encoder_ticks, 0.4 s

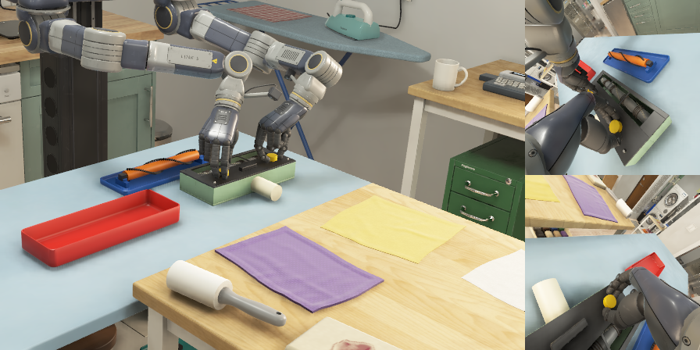R joints 2 94 -100 55 64 -97 110, 622 -84 64, 0 -1 -100, 52 -85 0, 24, tips 15 27 124, 24 67 125, 6 66 125, -10 41 66, -21 39 59. L joints 7 83 -59 23 96 -95 -89, 619 76 65, 0 0 -100, 26 96 0, 22, tips 15 -27 124, 24 -65 126, 6 -65 126, -10 -40 66, -22 -39 59. Torso joints 525. Base. Camera 1862 -1255 768, -64 67 -38, 70 71 7
2072,3116,905,2674,2779,942,3305,24,15,27,124,24,67,125,6,66,125,-10,41,66,-21,39,59,2128,2991,1380,2310,3135,963,1032,22,15,-27,124,24,-65,126,6,-65,126,-10,-40,66,-22,-39,59,525,0,0,2048

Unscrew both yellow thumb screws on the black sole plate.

2083,3117,906,2693,2774,956,3286,7,15,28,124,24,63,125,6,64,125,-10,41,66,-21,39,59,2144,2981,1382,2345,3130,979,1071,6,15,-33,123,24,-61,125,6,-60,125,-10,-40,66,-22,-39,59,525,0,0,2048
